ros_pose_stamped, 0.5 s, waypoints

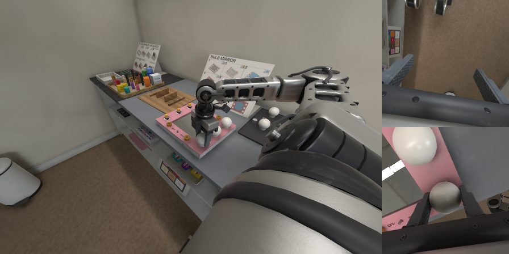R 316 -373 59, 0 0 -100, -96 29 0, 50. L 293 199 396, 0 0 -100, 0 100 0, 110. Base. Head -48 39. Camera 98 -63 432, 52 -57 -63, -74 -68 0
right_pose: {position: {x: 0.3158, y: -0.3728, z: 0.0589}, orientation: {x: 0.596, y: -0.803, z: -0.001, w: 0.001}}
right_gripper: {position: 0.0500}
left_pose: {position: {x: 0.2926, y: 0.1986, z: 0.3958}, orientation: {x: 0.000, y: -1.000, z: 0.000, w: 0.000}}
left_gripper: {position: 0.1100}
base: {forward: 0.0000, left: 0.0000, turn_left: 0.000}
head: {pan: -0.830, tilt: 0.688}

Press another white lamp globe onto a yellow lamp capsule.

right_pose: {position: {x: 0.3157, y: -0.3728, z: 0.0430}, orientation: {x: 0.596, y: -0.803, z: -0.001, w: 0.001}}
right_gripper: {position: 0.0401}
